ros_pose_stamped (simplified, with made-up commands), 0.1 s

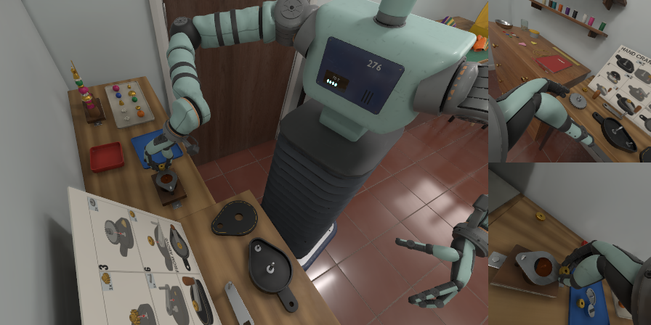R 511 -262 61, 0 0 -100, 80 -60 0, 14, tips 13 27 105, 20 53 106, 6 54 105. L 339 323 154, 54 -71 -45, -72 -67 19, 81, tips 13 10 103, 18 -89 104, 3 -89 105. Base. Camera 682 184 601, -50 -42 -76, -71 70 8
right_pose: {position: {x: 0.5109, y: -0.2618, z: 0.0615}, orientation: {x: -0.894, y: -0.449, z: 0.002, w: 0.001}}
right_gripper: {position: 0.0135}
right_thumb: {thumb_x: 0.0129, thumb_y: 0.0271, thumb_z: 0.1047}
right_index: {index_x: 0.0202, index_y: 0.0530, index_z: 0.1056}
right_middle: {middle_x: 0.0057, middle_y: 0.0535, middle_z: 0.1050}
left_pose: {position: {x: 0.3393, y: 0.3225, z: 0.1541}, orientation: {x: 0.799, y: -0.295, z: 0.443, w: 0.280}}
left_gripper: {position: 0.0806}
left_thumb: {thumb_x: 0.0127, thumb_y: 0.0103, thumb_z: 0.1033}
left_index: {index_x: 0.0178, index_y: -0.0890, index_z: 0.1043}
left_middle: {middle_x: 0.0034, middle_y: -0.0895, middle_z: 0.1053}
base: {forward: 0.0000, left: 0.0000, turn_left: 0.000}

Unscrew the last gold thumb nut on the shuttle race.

right_pose: {position: {x: 0.5111, y: -0.2620, z: 0.0612}, orientation: {x: -0.797, y: -0.604, z: 0.003, w: 0.001}}
right_gripper: {position: 0.0000}
right_thumb: {thumb_x: 0.0139, thumb_y: 0.0391, thumb_z: 0.0997}
right_index: {index_x: 0.0192, index_y: 0.0440, index_z: 0.1026}
right_middle: {middle_x: 0.0047, middle_y: 0.0465, middle_z: 0.1020}
left_pose: {position: {x: 0.3396, y: 0.3230, z: 0.1538}, orientation: {x: 0.799, y: -0.295, z: 0.443, w: 0.280}}
